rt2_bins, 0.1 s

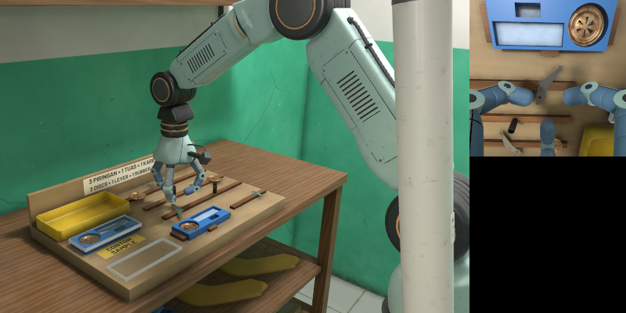R 504 16 72, -1 0 -100, 48 88 -1, 38, tips 0 -27 133, 24 13 133, -24 13 133. Base. Camera -170 662 515, 58 -74 -35, -78 -63 3

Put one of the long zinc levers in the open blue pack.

0 128 128 125 128 128 128 187 128 128 128 128 128 128 128 128 128 128 128 128
